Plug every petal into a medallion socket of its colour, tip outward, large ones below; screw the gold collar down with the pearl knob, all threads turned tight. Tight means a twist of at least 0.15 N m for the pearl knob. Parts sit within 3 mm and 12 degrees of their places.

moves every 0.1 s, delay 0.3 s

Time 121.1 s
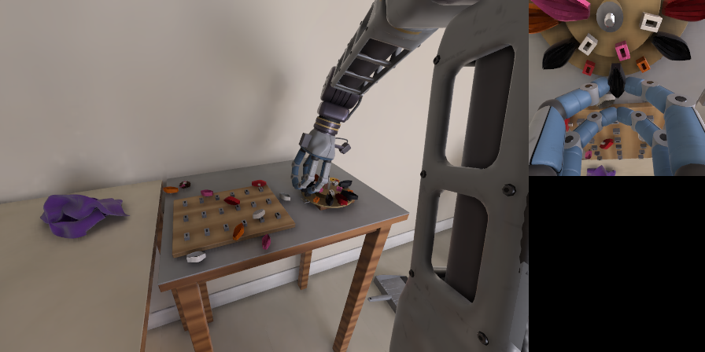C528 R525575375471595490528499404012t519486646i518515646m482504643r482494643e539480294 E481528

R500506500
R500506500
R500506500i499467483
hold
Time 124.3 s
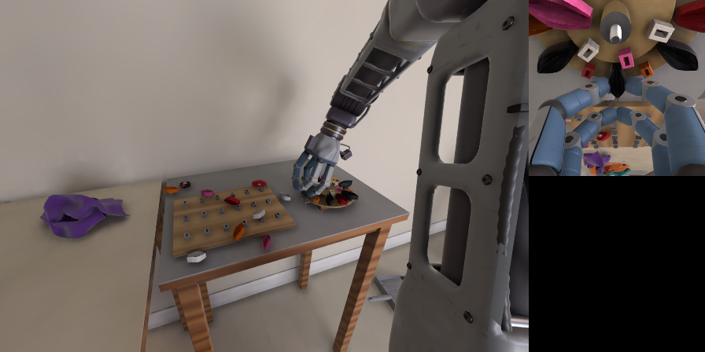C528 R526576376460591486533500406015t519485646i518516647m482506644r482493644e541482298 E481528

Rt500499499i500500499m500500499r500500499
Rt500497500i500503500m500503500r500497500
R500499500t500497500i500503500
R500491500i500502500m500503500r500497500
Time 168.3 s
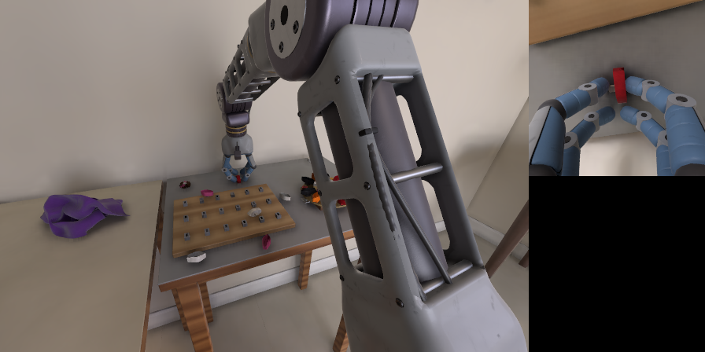C528 R480583408499599516401501487016t518484647i518517647m482511645r482490645e515492315 E481528

Rt500496500i500503500m500504500r500496500
Rt500493500i500507500m500507501r500492501
R500499500i500507500m500508502r500491502
R500491500i500505500r500492501
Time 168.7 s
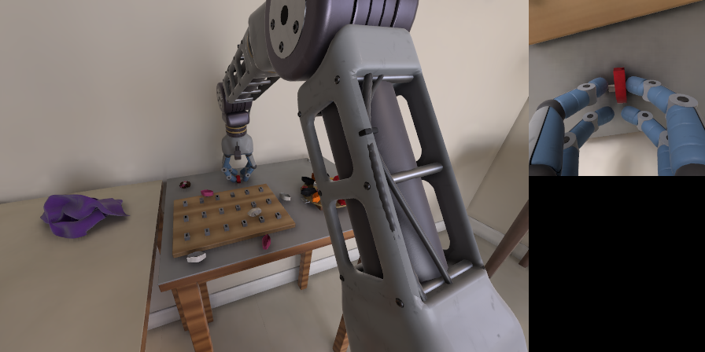C528 R480583408499599516401501487021t518481647i518519646m482514645r482487645e515492315 E481528

R501483498499499500500t500500499i500502500m500504501r500495501
R504482490496493499500i500499500
R509486481491485498500t500501500m500502500
R514490471486475495500
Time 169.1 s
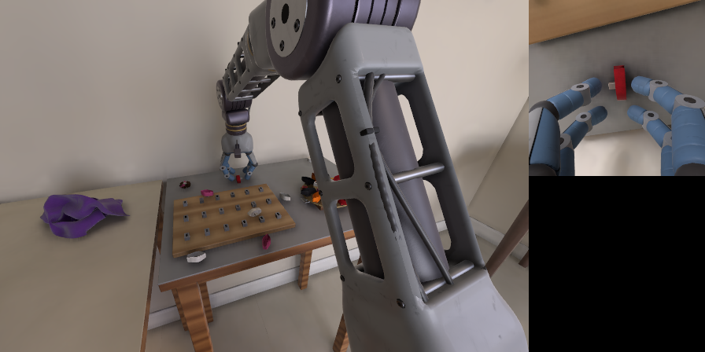C528 R480579407498599514401500485031t518477646i518524647m482521646r482479646e515492314 E481528

R517495465482467491500i500499500
R515497467482463488500
R511498474482461486500
R505498485484461483500
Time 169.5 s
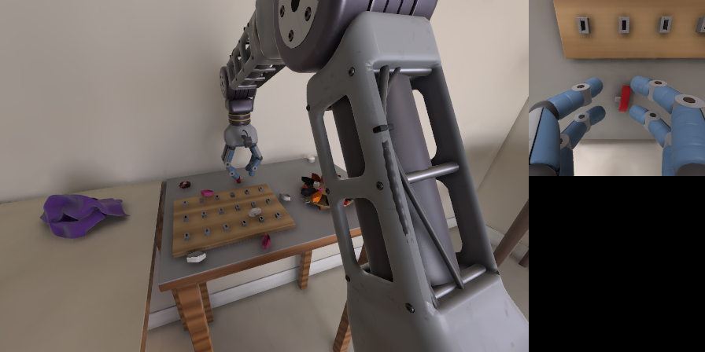C528 R486575394506600494415502448029t518478647i518523646m482522646r482478646e517490313 E481528

R500499497487462480500
R493499508490462479500
R488499518493462478500
R484500527497462477500
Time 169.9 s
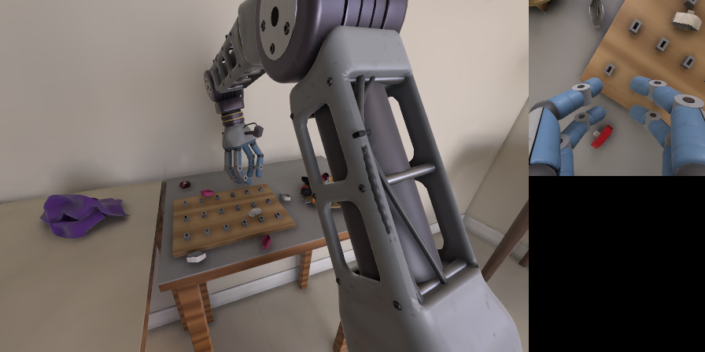C528 R489574389537592484457502410029t518478647i518523646m482523646r482478646e509494316 E481528

R482501531499464478500
R485502526501472483500
R490503519502481489500
R495502510502490495500
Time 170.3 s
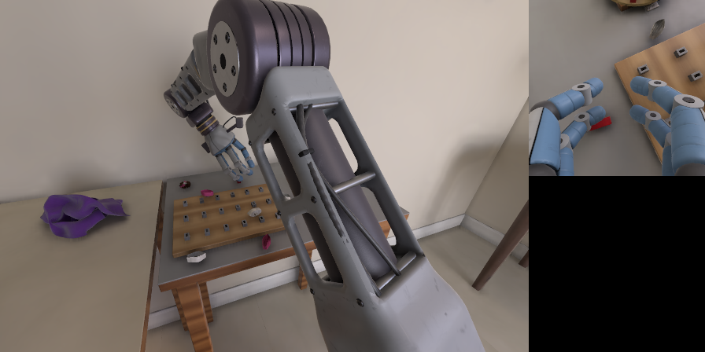C528 R484573400564577504505502400029t518478647i518523646m482523646r482478647e496503321 E481528

hold
hold
R500500500500500500500
Rt500498500i500501500m500501500r500498500
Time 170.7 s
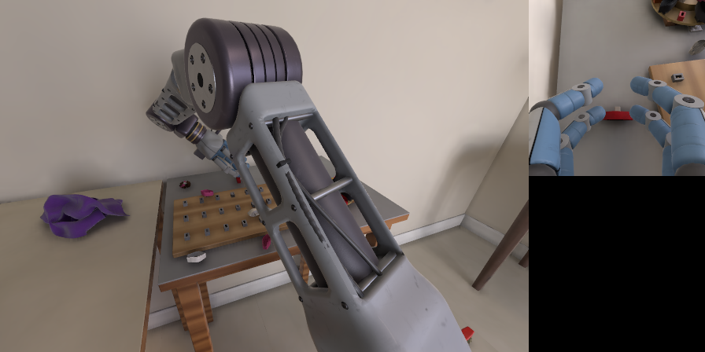C528 R481574405569570518523502403029t518478647i518523646m482523646r482478647e492505321 E481528

R500502500t500495500i500505500m500505500r500494500
R500503500500501500500t500491500i500508500m500508500r500491500
R501504500t500490500i500511500m500511500r500489500
R501504500500501500500t500492500
R500504500500502500500
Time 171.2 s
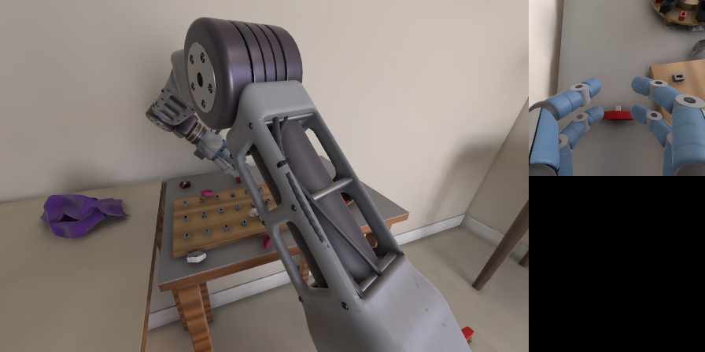C528 R481575405570570517522502402041t518471647i518528647m482528647r482472647e492506321 E481528

R500506500
R500510500500501500500
R500513500500501500500
R500512500
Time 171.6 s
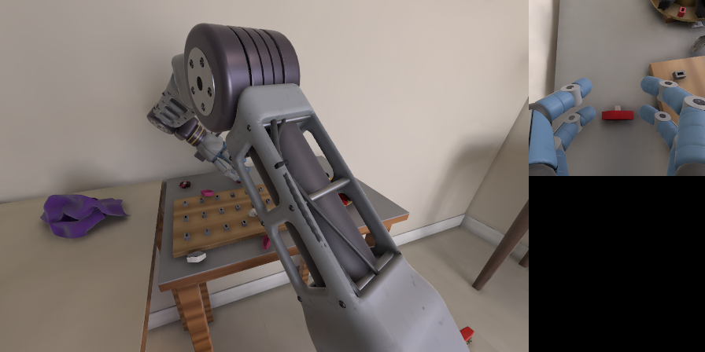C528 R481577405570570516520502402053t518465647i518534646m482534646r482466647e491507322 E481528

R500508500
hold
hold
Rt500502500i500498500m500499500r500502500
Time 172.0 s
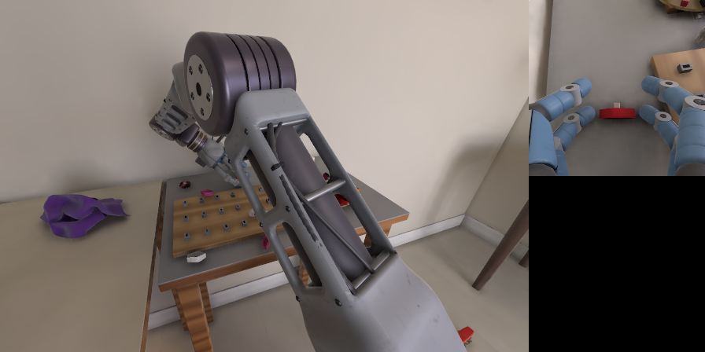C528 R481581405570569515519502402053t518465647i518534646m482534646r482465647e491508323 E481528

Rt500505500i500495500m500495500r500505500
hold
Rt500505500i500495500r500505500
Rt500505500i500495500m500495500r500505500
Rm500495500
hold
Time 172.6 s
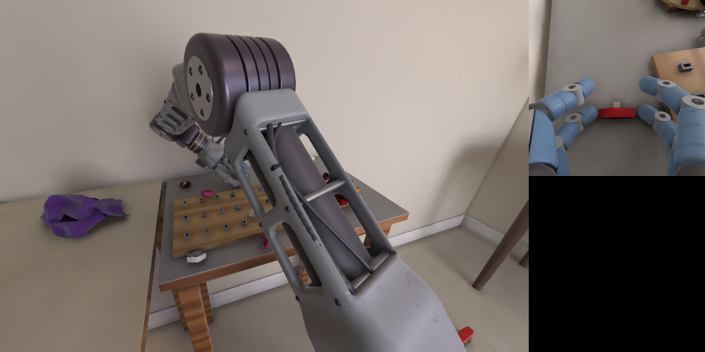C528 R481581405570570515519502402045t518470647i518530647m482532646r482469647e491508323 E481528

R500500501t500502500i500498500m500498500r500503500
R500495501t500503499i500496499m500495499r500505499
R499489500500500502500t501500500i500500501m500495500r500502500
R496489498499500509500t500499500i500501500m500494500
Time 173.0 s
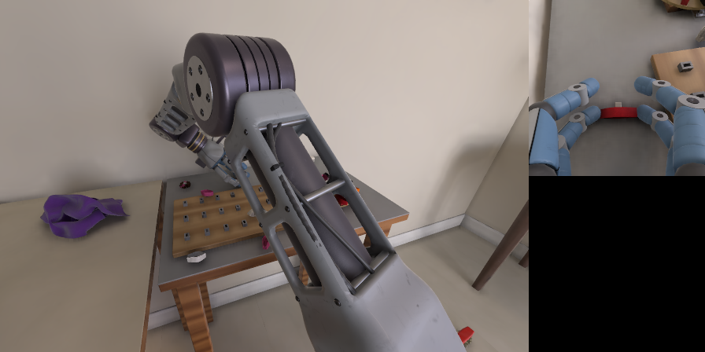C528 R481581405570570515519502402036t518474647i518526646m482530647r482472647e491508323 E481528

R493495496497499517500m500494500
R490500495495498525500t500499500m500494499r500503499
R487502494493497531500m500494499r500504499
R486502494492497533500m500494499
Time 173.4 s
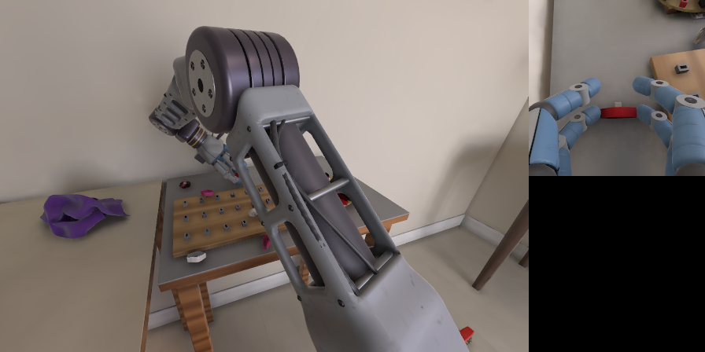C528 R479578404561578514520502402035t518475647i518526647m482529647r482472647e494504321 E481528

R485503494492498532500m500493499r500505499
R487503495494498528500r500506499
R490504497495499522500
R494507498497499513500r500507498
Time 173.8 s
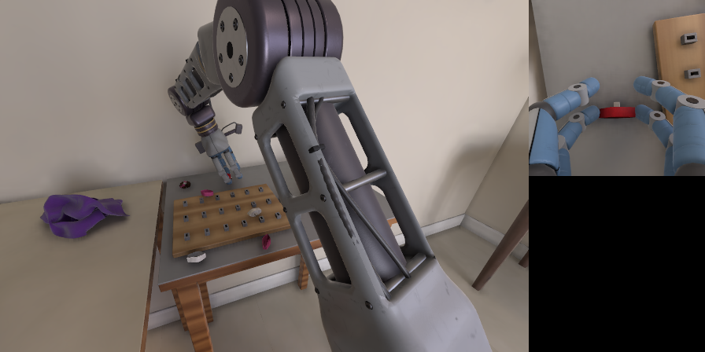C528 R473580402525597508522502402036t518474647i518526646m482528647r482471647e505497317 E481528

R498509499m500493498r500508498
R500507499
R500506500m500492498r500508498
R500504500r500509498
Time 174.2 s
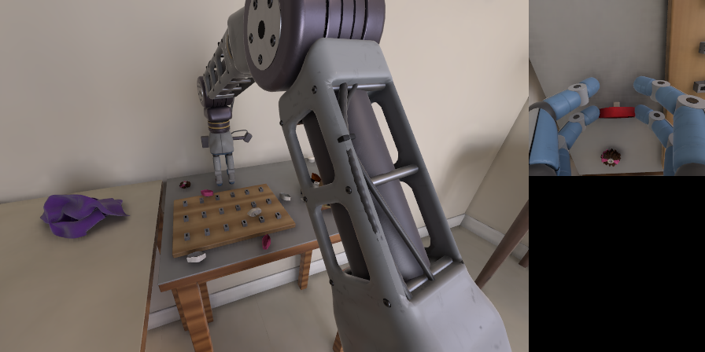C528 R469582400499600503523503403036t518474647i518526646m482527647r482471647e509495317 E481528

Rm500492498
Rr500509498
Rm500491498r500510498
Rt500498500i500502500m500494498r500508498
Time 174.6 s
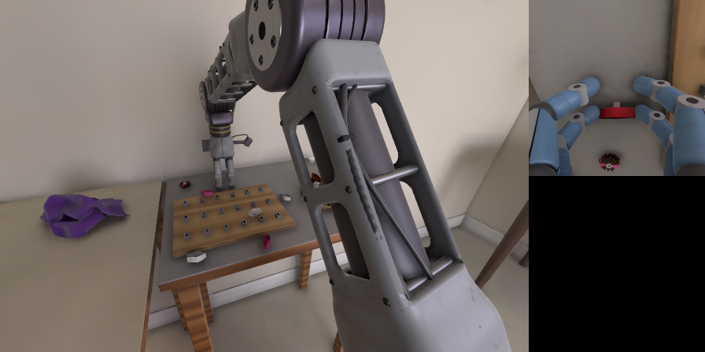C528 R469584400498600502523503403036t518474647i518526646m482527647r482472647e509495317 E481528

Rt500494500i500506500m500498498r500504498
Rt500492500i500508500m500501498r500501498
Rt500494500i500506500m500502499r500500499
Ri500505500m500502499r500499499
R500500500m500502500r500498500
R500500500500500499500i500503501m500503501r500497501
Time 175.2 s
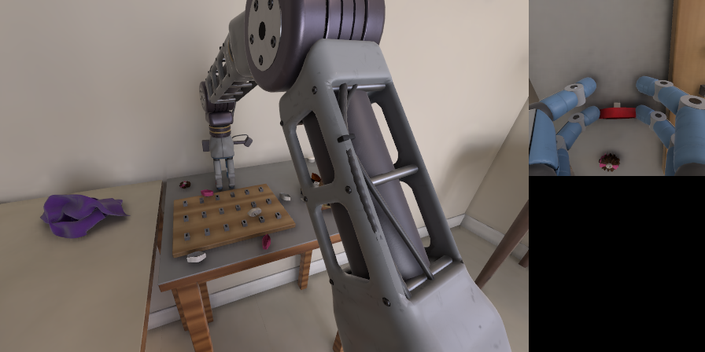C528 R469584400499600502523503403047t518468647i518531646m482529646r482472646e509495317 E481528

R499499500501500494500i500503501m500503501r500496501
R497497499503501486500i500501500r500496501
R495495498506501477500i500499500
R494495498508501471500
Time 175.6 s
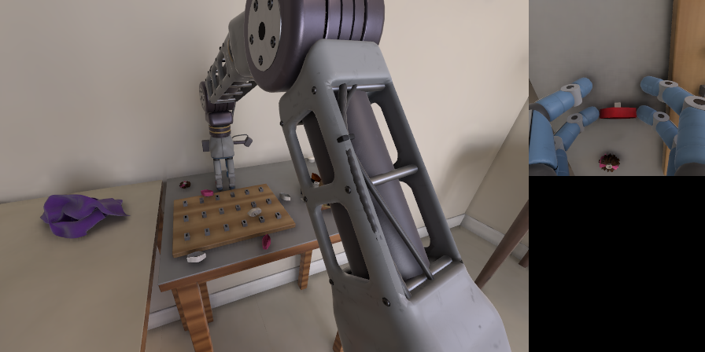C528 R469584400500600502523502403052t518466647i518535647m482532646r482469646e508496317 E481528

R492497499509501467500
R492498499509501467500
R493499499507501473500
R495500499505501481500
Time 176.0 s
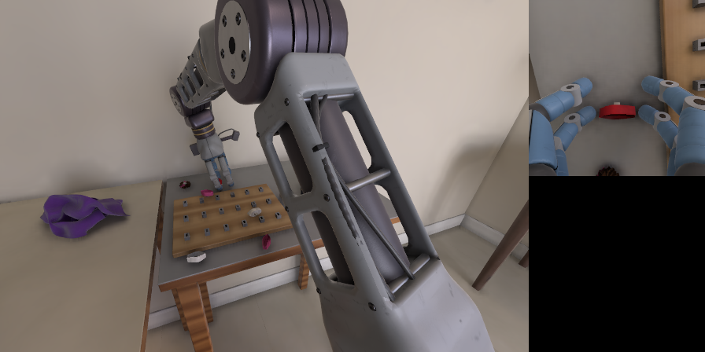C528 R468582400541591512523503403052t518466647i518534647m482533646r482466646e496501318 E481528

R498501499503500489500
R499501500501500496500
R500500500
hold
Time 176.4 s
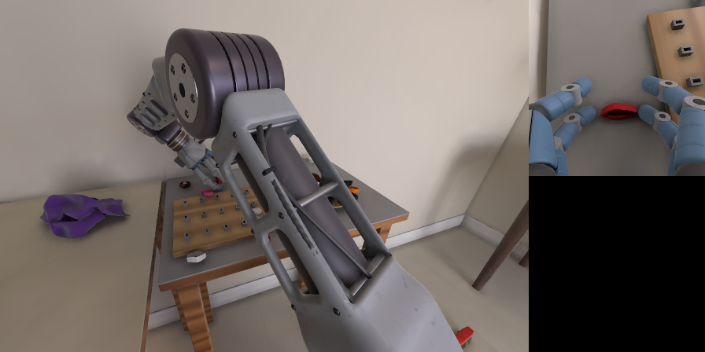C528 R466581400565574518523503403052t518466647i518534647m482533646r482466646e485509320 E481528

hold
hold
R500501500
hold
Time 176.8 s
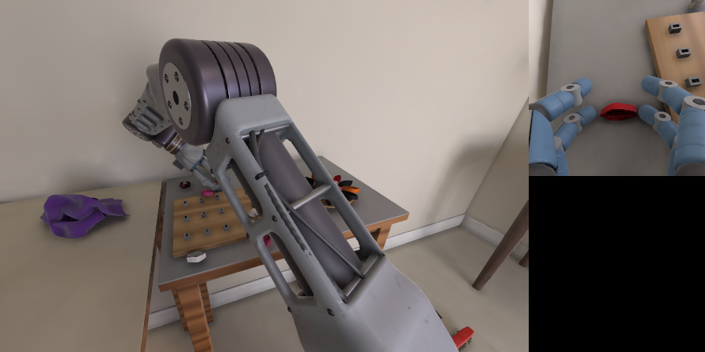C528 R466581400566573517523503403052t518466647i518534647m482533646r482466646e485510320 E481528

R500501500
hold
Rm500501501
hold
Rt500503500i500496500m500497501r500503500
R501501499501498500500t500505500i500495500m500495500r500505500
Rt500505500i500495500
R501501500501499499500t500505500i500495500m500495500r500505500
R501501500501499499500t500501500i500498500m500498500r500502500
Rt500504499i500494499m500494499r500506499
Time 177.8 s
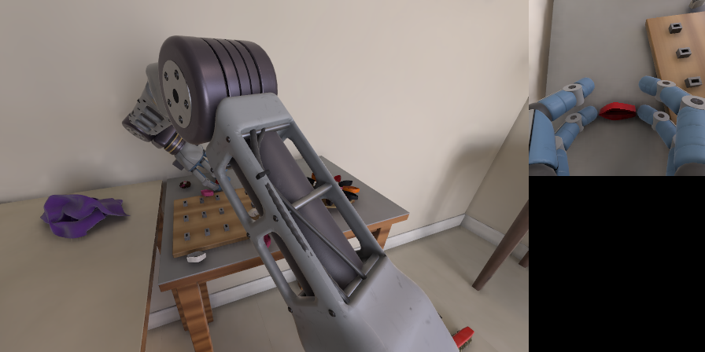C528 R466581399565573519524503403044t518470647i518530647m482531647r482470647e485509320 E481528

Rr500505499
Ri500495499m500494499r500506499
R501500501500500503500
R501498502499500506500t500501500
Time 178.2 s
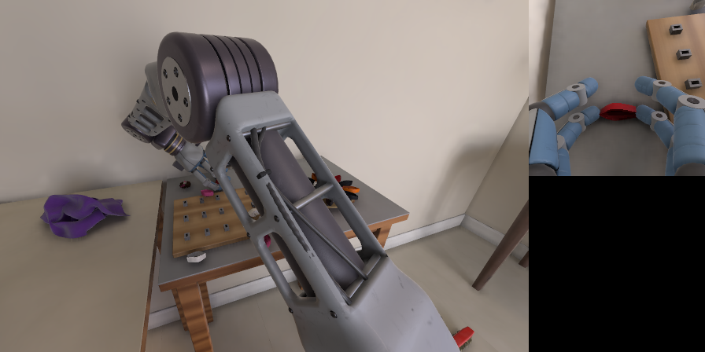C528 R466581399566573520525504403034t518475646i518524646m482529646r482472646e485509319 E481528

R502497502497500512500
R504497502494500518500
R506497502493500522500t500498501i500503501m500497501r500502500
R506500501492500524500m500496501
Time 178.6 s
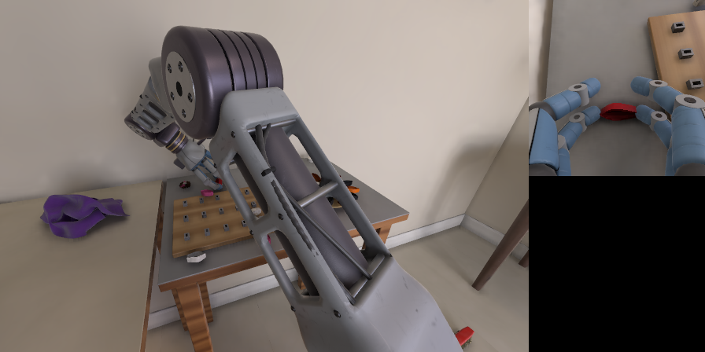C528 R467581400559579518525504403031t518476646i518523646m482529646r482472646e488506319 E481528

R505501502492500525500
R505502502493501524500m500495499r500503500
R504503502494501522500m500495499r500504500
R503504501494500519500m500494499
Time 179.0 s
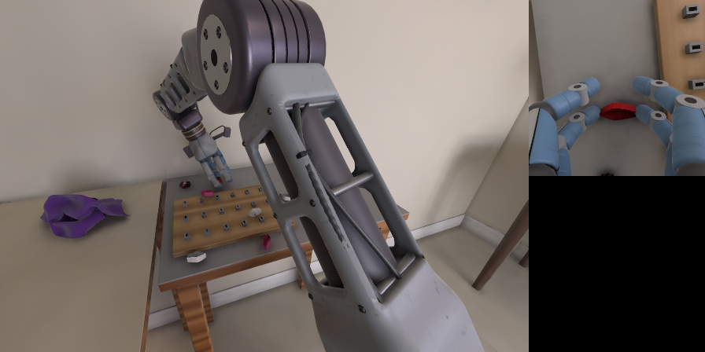C528 R468581400529595508524501403035t518474647i518525647m482529648r482472647e500499318 E481528

R502504501495500514500r500506499
R501504501498500507500m500494499
Rm500494498r500507498
hold
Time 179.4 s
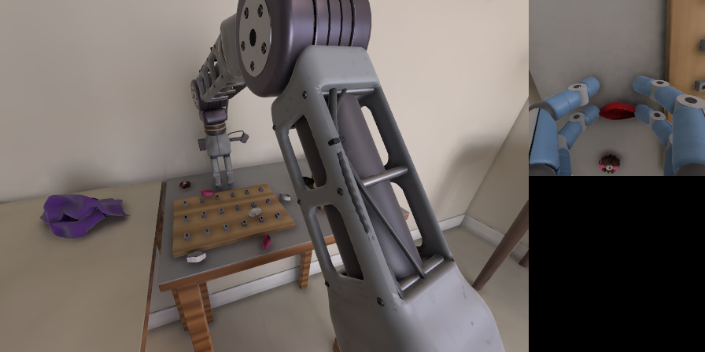C528 R468583400500600500522500403036t518474647i518526647m482528647r482471647e508496318 E481528

Rm500493498
Rr500507499
Rm500492499
R500502500t500496500i500504500m500496499r500503499
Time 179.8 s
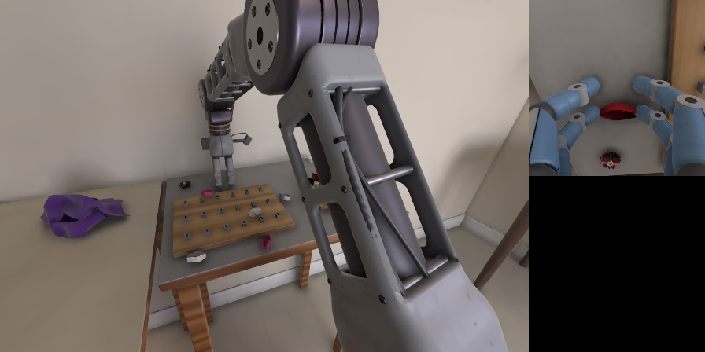C528 R468583401499600500523500403036t518474647i518526647m482528647r482472647e509496318 E481528

Rt500493500i500508500m500500499r500499499
Rt500492500i500509500m500503499r500496499
Rm500504499r500495499
Rm500504500r500495500
Rm500504501
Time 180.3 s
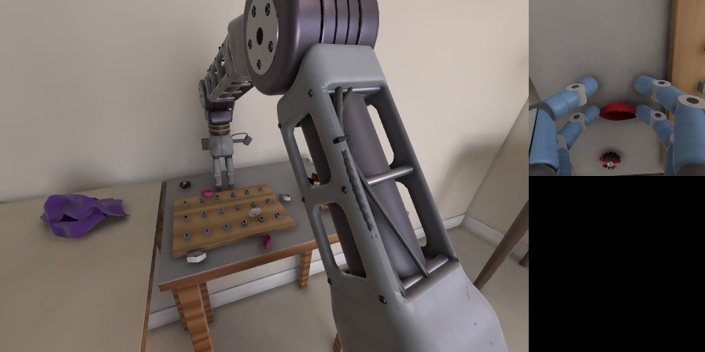C528 R468583401499600500523500403045t518469647i518530647m482529646r482471646e509496318 E481528

R500494499m500503501
R500484499r500499501
R499477501500506500500
R497478503500517500500
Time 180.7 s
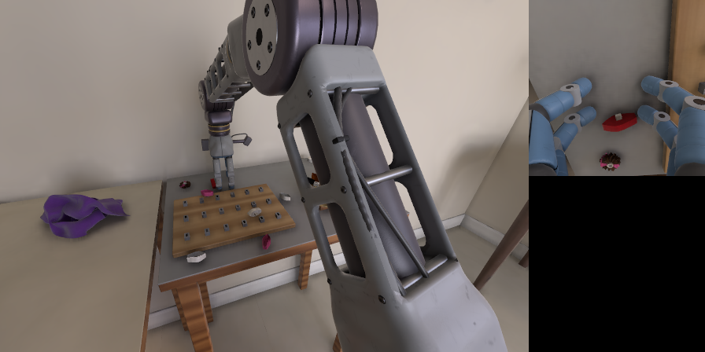C528 R468584400500600500523500403053t518465647i518535647m482533646r482466646e509496318 E481528

R494485504500531501500
R492493506500544501500
R492498507499551500500
R493500507499554500500
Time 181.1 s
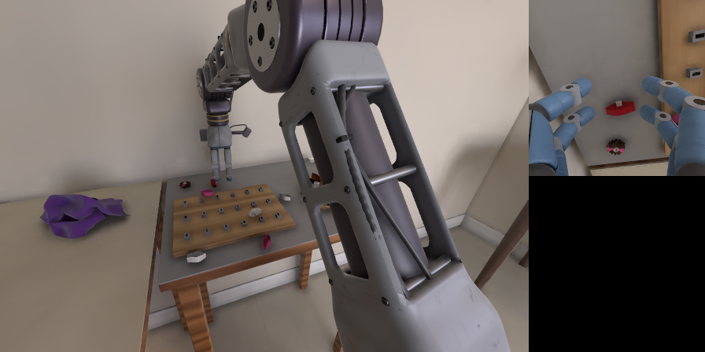C528 R467575401500600500506500400053t518465647i518535647m482534647r482465647e509496318 E481528

R494501505500555500500
R495501504500554500500
R496502503500546501500
R498503502500534501500
